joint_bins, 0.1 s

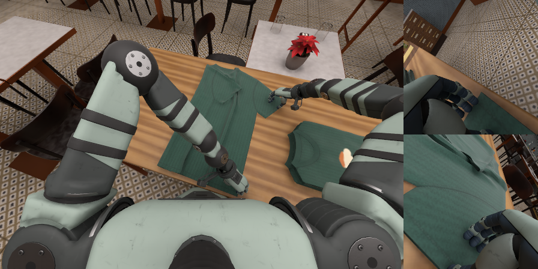R joints 110 47 26 72 5 -26 -80, 586 -371 814, 0 -2 -100, 80 60 -1, 37, tips 12 14 105, 18 64 105, 4 64 105, -10 64 103. L joints 115 -13 50 122 2 1 -88, 188 -119 815, 0 -1 -100, 55 83 -1, 37, tips 12 -15 105, 18 -64 106, 3 -64 105, -11 -65 102. Torso joints 685. Base. Head 0 63. Camera 116 -2 1398, 45 0 -89, 0 -100 0

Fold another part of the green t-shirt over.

129 128 128 129 129 128 128 118 128 128 128 128 128 128 128 128 128 128 128 128 127 128 128 128 128 128 128 117 128 128 128 128 128 128 128 128 128 128 128 128 128 128 128 128 128 128
